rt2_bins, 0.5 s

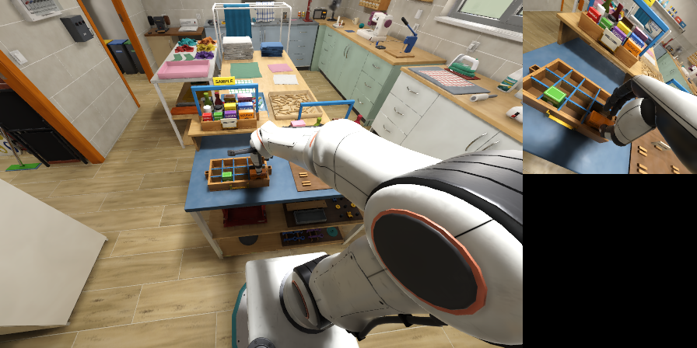R 541 104 118, 1 0 -100, 100 -1 1, 32, tips 22 40 176, 34 93 178, 9 93 178, -14 57 94, -30 55 85. Base. Camera 18 148 686, 64 -7 -76, -11 -99 0

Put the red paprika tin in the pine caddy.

0 147 60 136 128 128 131 188 128 127 128 128 129 128 128 129 129 128 128 128 128 128 128 128 128 128
